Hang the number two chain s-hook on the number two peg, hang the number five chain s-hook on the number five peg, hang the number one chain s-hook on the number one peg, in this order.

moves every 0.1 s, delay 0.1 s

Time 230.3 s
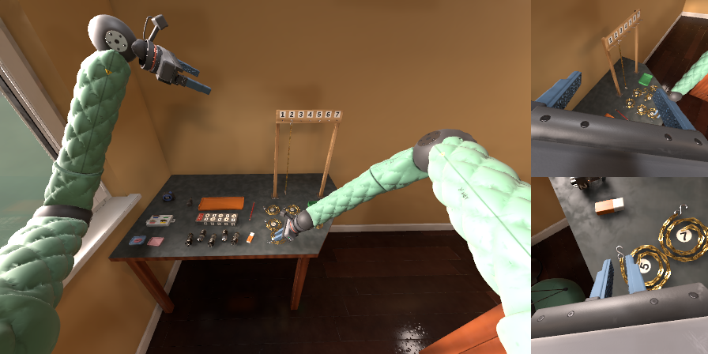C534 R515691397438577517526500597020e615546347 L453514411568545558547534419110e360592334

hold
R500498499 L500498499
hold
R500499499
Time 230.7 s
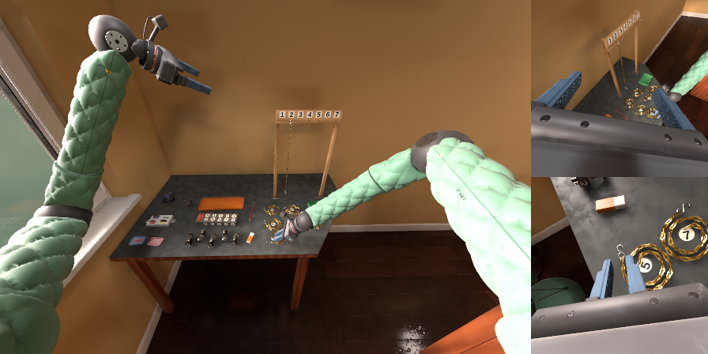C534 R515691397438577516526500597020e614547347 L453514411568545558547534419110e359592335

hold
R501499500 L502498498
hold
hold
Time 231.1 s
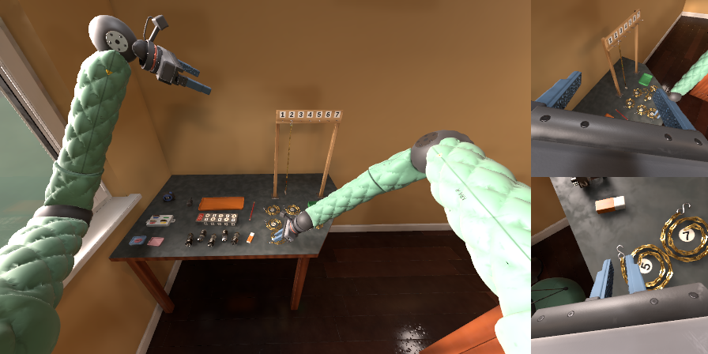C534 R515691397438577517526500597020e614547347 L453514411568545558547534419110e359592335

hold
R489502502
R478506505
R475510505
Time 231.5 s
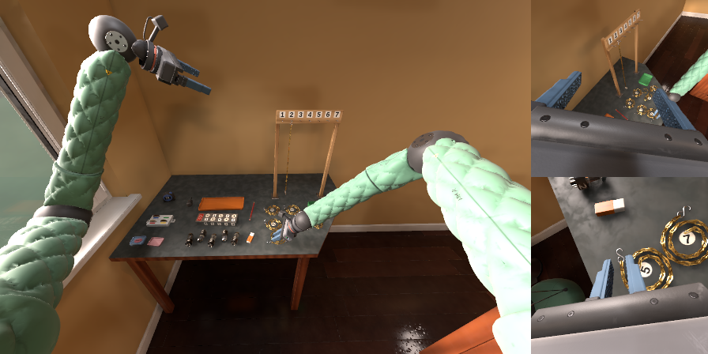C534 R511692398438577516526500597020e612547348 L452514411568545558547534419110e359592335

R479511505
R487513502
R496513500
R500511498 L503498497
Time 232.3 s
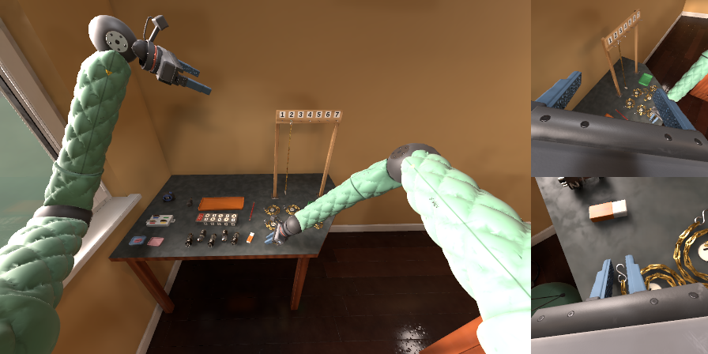C534 R504701400438577516526500597020e604557351 L453514411568545558547534419110e359592335

R501499498500500500480
hold
hold
R501499499
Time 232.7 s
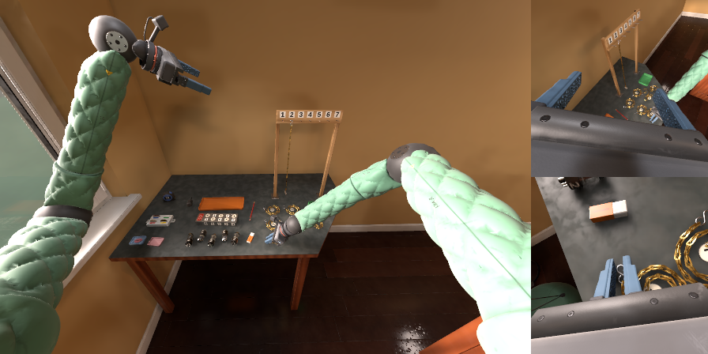C534 R504701400438577516526500597012e604557351 L453514411568545558547534419110e360592335

hold
L501498498
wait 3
R501491498
R501482499e493487502
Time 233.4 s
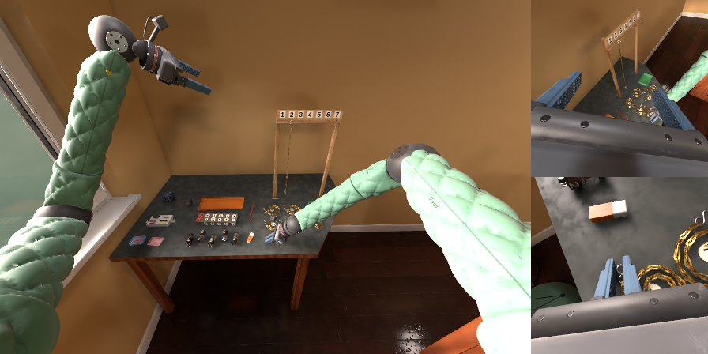C534 R504701400438577516526500597012e604557351 L453514411568545558547534419110e359592335

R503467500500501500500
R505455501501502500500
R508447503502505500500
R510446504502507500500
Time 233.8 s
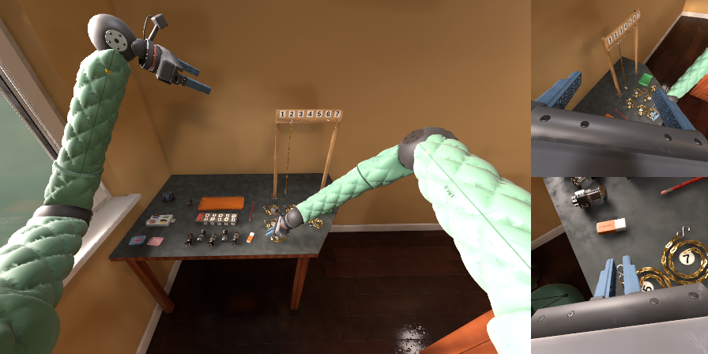C534 R505686401439577519528499596012e607546350 L453514410568545558547534419110e360591334

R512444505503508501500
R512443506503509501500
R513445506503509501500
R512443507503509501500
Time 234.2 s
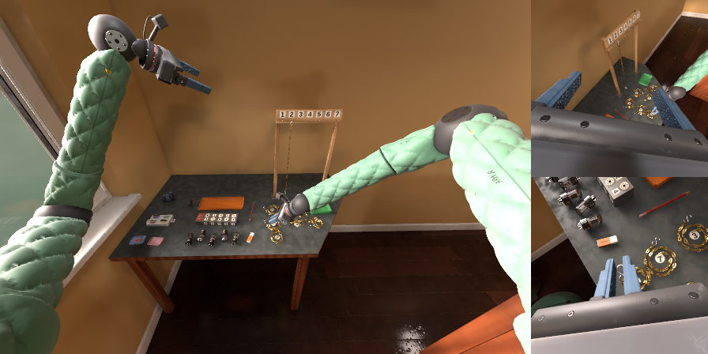C534 R510662404441575530540495592012e618531344 L453514411568545558547534419110e359592335

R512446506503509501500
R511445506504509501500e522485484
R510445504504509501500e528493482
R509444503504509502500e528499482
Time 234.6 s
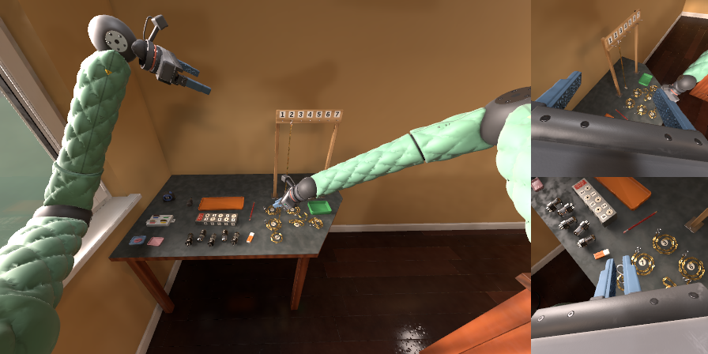C534 R515636407446573543554490584012e635521332 L452514411568545558547534419110e359592335

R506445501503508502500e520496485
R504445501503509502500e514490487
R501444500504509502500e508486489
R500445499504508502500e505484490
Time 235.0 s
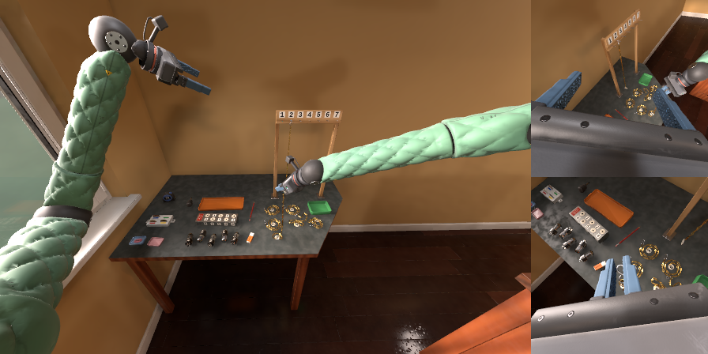C534 R517616408450569552563489577012e642519326 L452514411568545558547534419110e359592335

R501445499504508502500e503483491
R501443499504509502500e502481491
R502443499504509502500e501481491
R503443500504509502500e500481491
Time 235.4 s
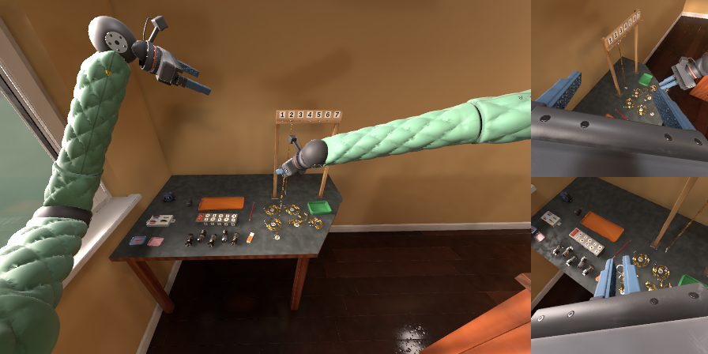C534 R517593408455565561572486568012e646512320 L452514411568545558547534419110e359592335

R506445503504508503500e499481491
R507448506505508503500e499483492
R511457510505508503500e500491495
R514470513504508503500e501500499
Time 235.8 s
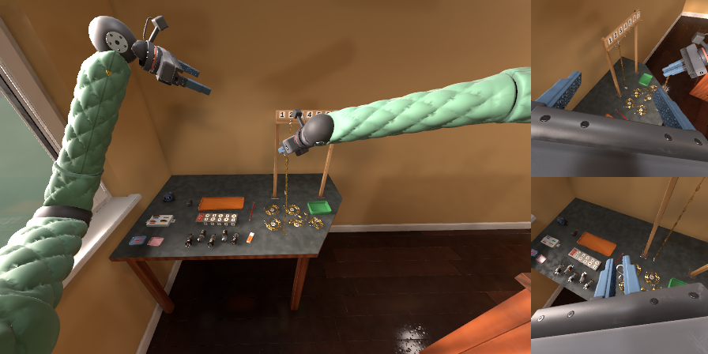C534 R520569411461558572582485556012e648502313 L452514411568545558547534419110e359592335

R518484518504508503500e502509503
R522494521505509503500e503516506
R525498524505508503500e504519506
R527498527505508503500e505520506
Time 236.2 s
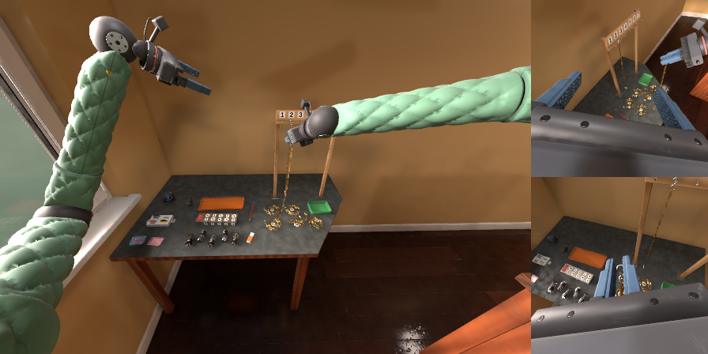C534 R527565419467553578588486546012e650504312 L452514411568545558547534419110e359592335

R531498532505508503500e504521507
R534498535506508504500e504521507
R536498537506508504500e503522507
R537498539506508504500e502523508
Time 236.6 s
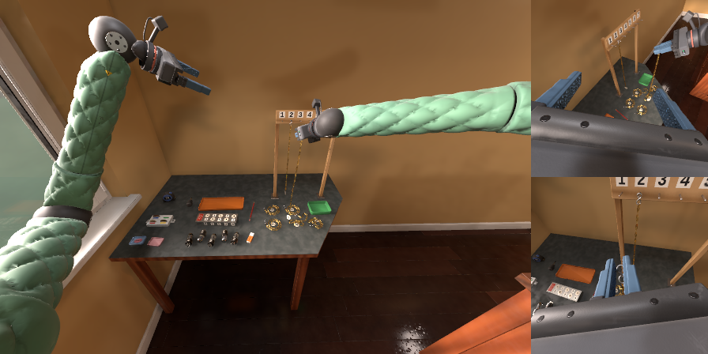C534 R540565434474546585593487535012e653511312 L452514411568545558547534419110e359592335

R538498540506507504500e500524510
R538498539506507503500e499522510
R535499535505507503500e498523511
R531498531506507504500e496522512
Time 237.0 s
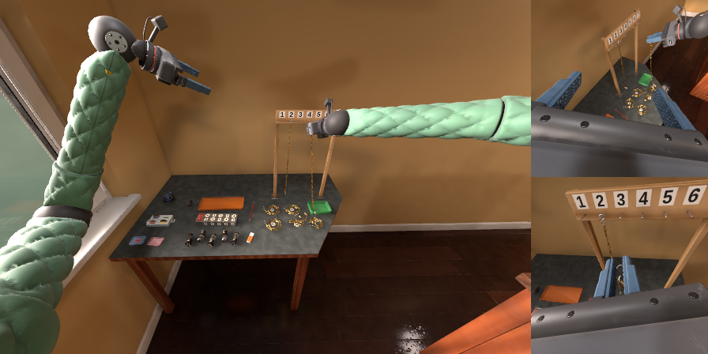C534 R557565452482537591597490523012e656521314 L452514411568545558547534419110e359592335

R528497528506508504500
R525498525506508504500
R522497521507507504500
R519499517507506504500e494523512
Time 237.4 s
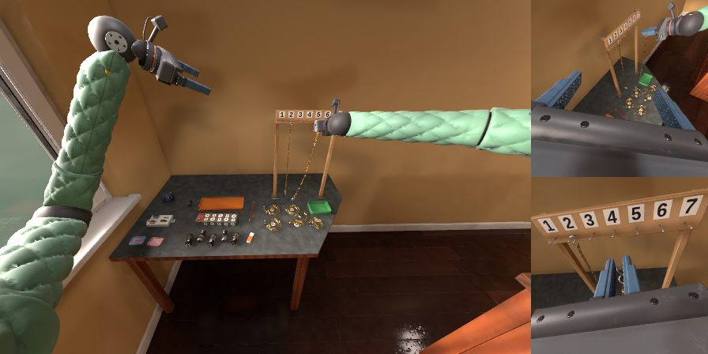C534 R567564464490528595599495511012e656529316 L452514411568545558547534419110e359592334

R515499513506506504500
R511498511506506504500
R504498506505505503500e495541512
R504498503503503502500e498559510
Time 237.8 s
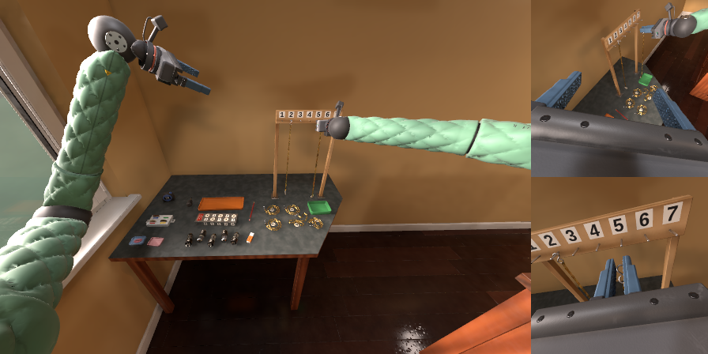C534 R571564469497520598600499503012e656539319 L452514411568545558547534419110e359592334

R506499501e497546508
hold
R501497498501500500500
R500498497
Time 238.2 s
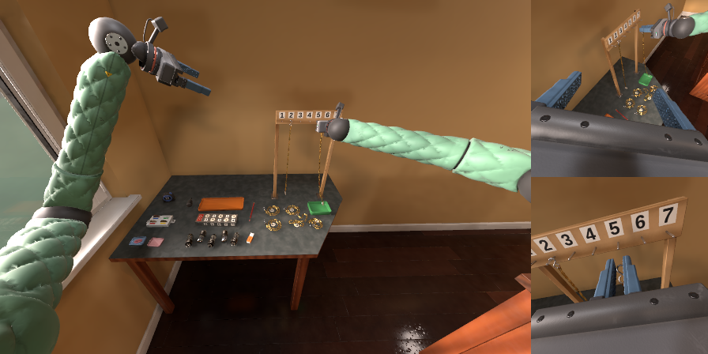C534 R573565470498519598600500502012e657551319 L452515411568545558547534419110e358592334

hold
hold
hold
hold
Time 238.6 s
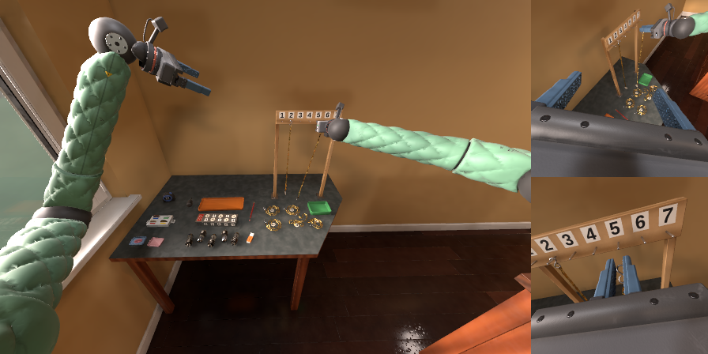C534 R573565470498519598600500502012e657551319 L452515411568545558547534419110e358592334

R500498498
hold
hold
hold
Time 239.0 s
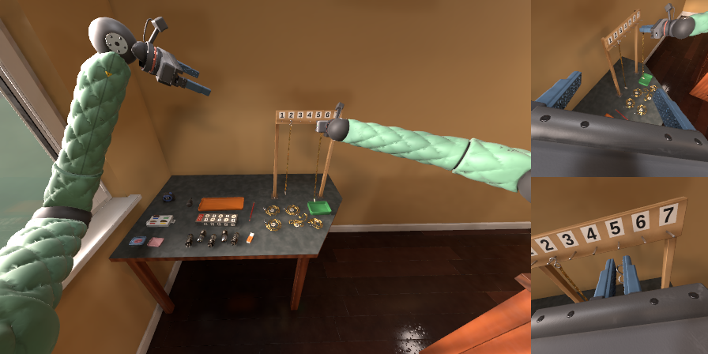C534 R572565469498519598600500502012e657551319 L452515411568545558547534419110e358592334

hold
hold
hold
hold
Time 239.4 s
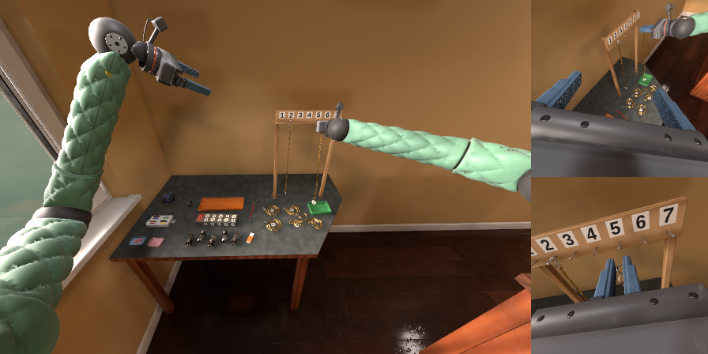C534 R573565469498519598600500502012e657551319 L452515411568545558547534419110e358592334

hold
hold
hold
hold
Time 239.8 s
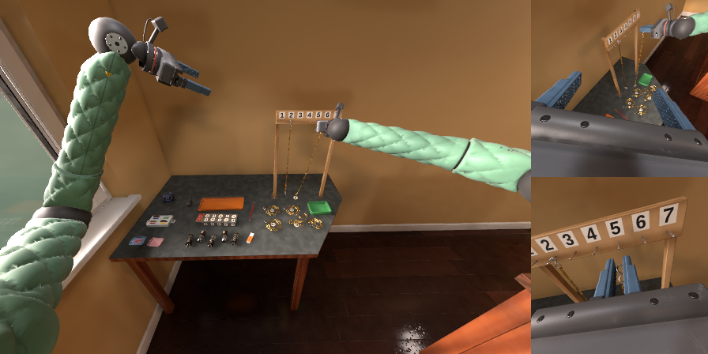C534 R572565469498519598600500502012e657551319 L452515411568545558547534419110e358592334

hold
hold
hold
hold
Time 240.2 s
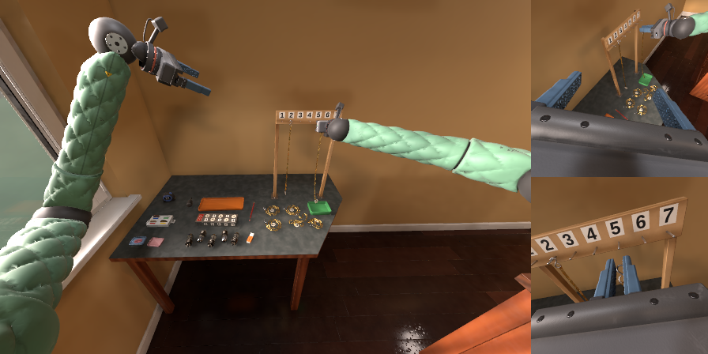C534 R573565469498519598600500502012e657551319 L452515411568545558547534419110e358592334

hold
hold
hold
hold
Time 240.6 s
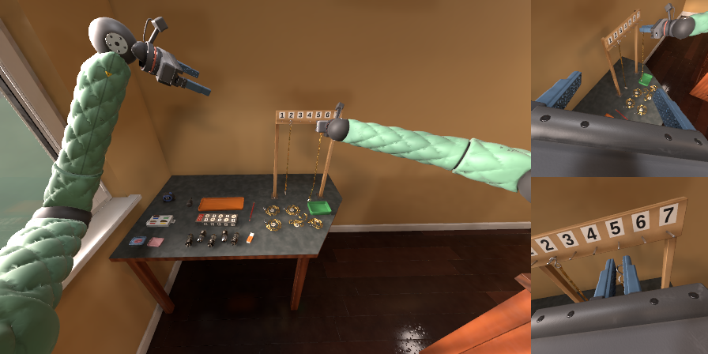C534 R573565469498519598600500502012e657551319 L452515411568545558547534419110e358592334

hold
hold
hold
R500496505
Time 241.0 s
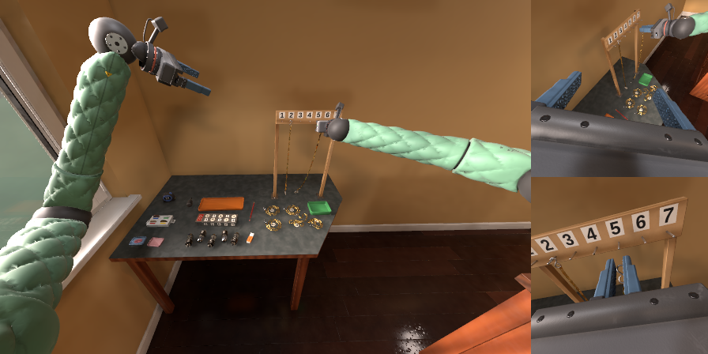C534 R573565469498519598600500502012e657551319 L452515411568545558547534419110e358592334

R500494511
R500492515
R501492516
R500494514
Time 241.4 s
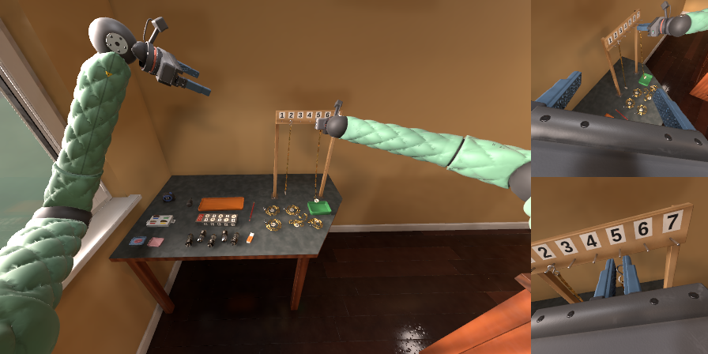C534 R572563475498519598600500502012e655550321 L452515411568545558547534419110e358592334

R500497511
R501499509e486503512
R501501507e487502511
R501501507e487503511
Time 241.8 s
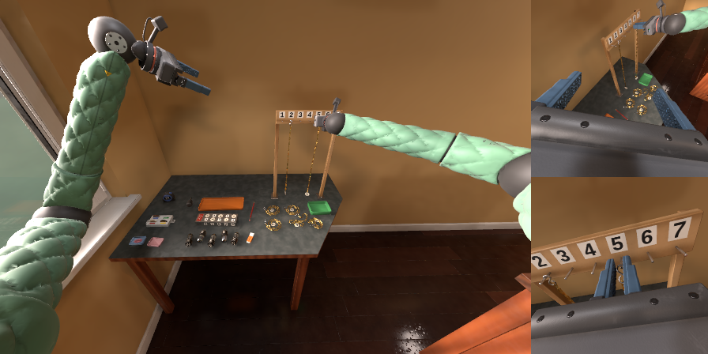C534 R572562481498519598600500502012e651549325 L452514411568545558547534419110e358592334

R501500507e487504511
R501500505e488503510
R501500504
hold
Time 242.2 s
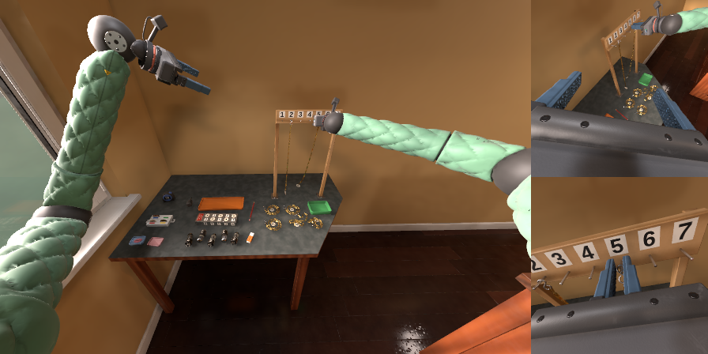C534 R572563484498519598600500502012e649549326 L452514411568545558547534419110e359592334

hold
hold
hold
hold
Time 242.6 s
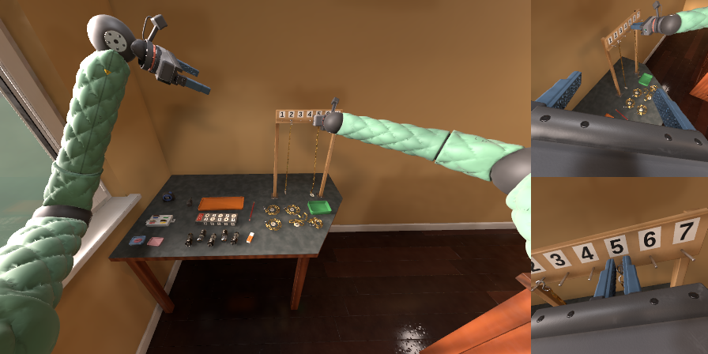C534 R572563484498519598600500502012e649549326 L452514411568545558547534419110e359592334

R503498498
hold
hold
hold
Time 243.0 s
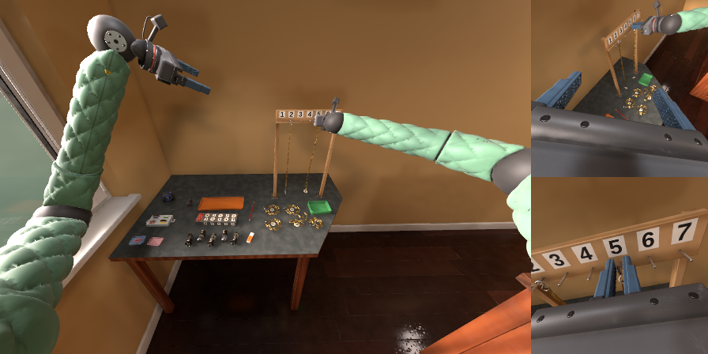C534 R573563484498519598600500502012e649549326 L452514411568545558547534419110e359592334

hold
hold
hold
hold
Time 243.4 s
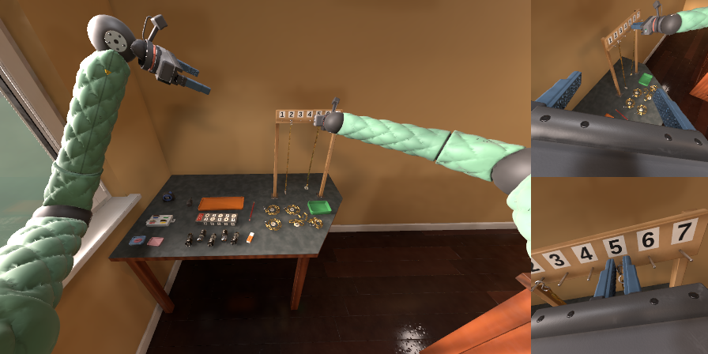C534 R573563484498519598600500502012e649549326 L452514411568545558547534419110e359592334

hold
hold
hold
hold
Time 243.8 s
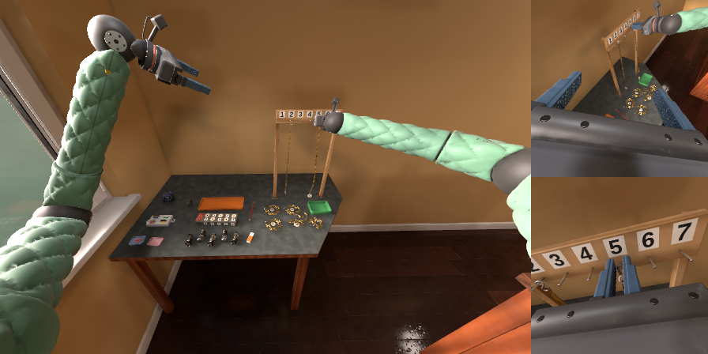C534 R573563484498519598600500502012e649549326 L452514411568545558547534419110e359592334

hold
hold
hold
hold
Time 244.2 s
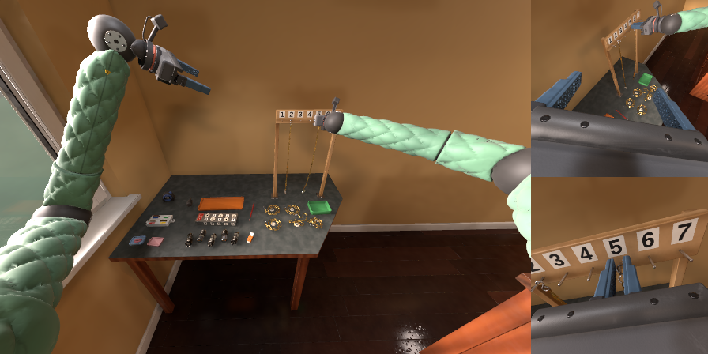C534 R573563484498519598600500502012e649549326 L452514411568545558547534419110e359592334

hold
hold
hold
hold
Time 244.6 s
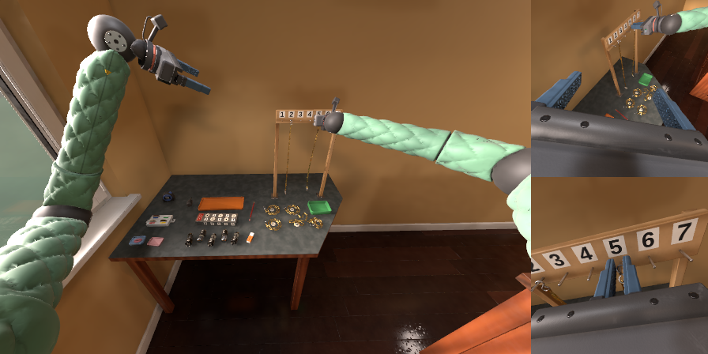C534 R573563484498519598600500502012e649549326 L452514411568545558547534419110e359592334

hold
hold
hold
hold
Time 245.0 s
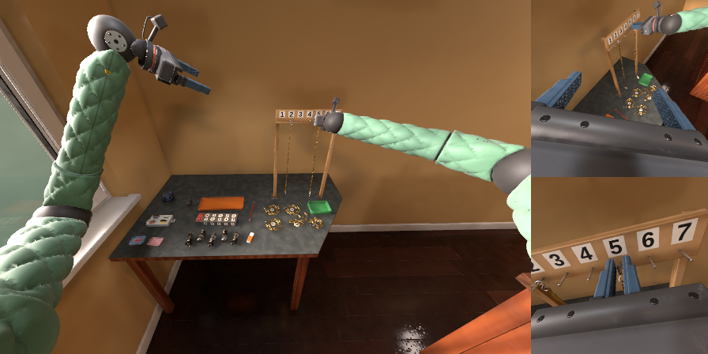C534 R573563484498519598600500502012e649549326 L452514411568545558547534419110e359592334

hold
hold
hold
hold
